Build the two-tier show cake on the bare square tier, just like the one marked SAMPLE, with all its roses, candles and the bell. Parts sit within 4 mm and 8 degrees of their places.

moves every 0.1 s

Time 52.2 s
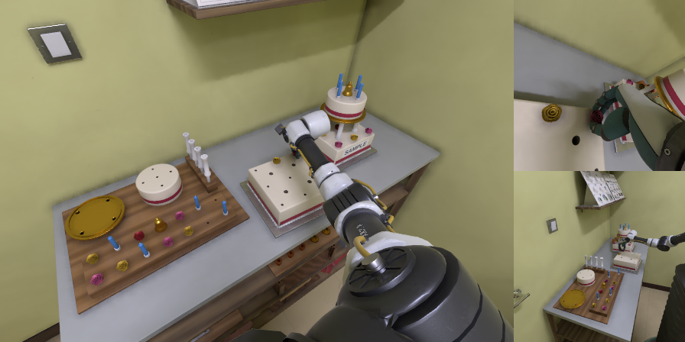C544 R539650430500600501494499600022t515527624i525564626m506565625r490543556l478542551e549602324 E459544

Rt500495500i500505500m500505500
Rt500493500i500509500m500508500r500498503l500499501
Rt500493500i499506500m500505500r500498506l501498505
Rt501494500r500500505l500498504
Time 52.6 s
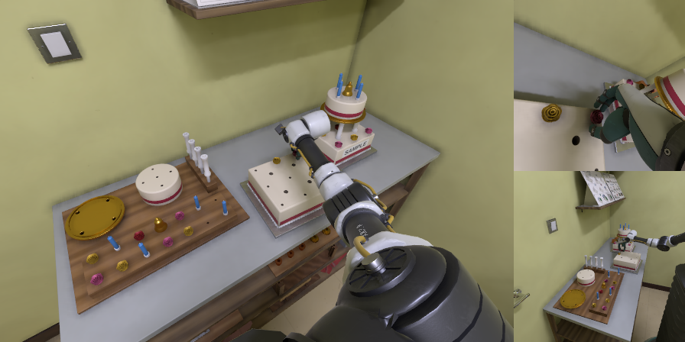C544 R539650430500600501494499600034t515522624i524571626m506571625r490541559l478541552e549602324 E459544

Rr500500503l501498504
R500490498r500500502l501499504
R499480498t500496500i500502500m500502500r500500502l501500504
R496466497500499500500t500499500r500500502
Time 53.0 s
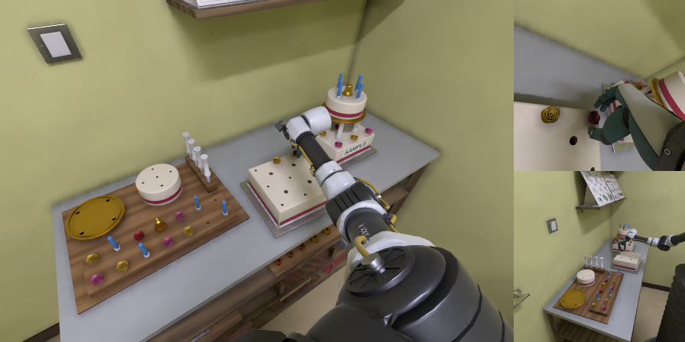C544 R539646429500600501494499600040t515518624i524573626m506573625r490541563l479539558e550601324 E459544

R489457495500498500500t500501500r500500502
R477456490500495500500l500500501
R464460485500491500500r500500501
R455470480499489500500r500499501
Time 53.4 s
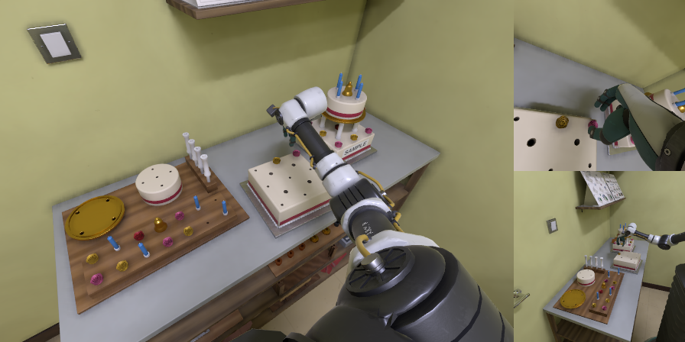C544 R530631426500600502487498599039t515519624i524574626m506574625r490541565l479539559e552600324 E459544

R450477478499488500500
R449484475499487500500r500499501
R449488473500486500500
R450493470500486500500
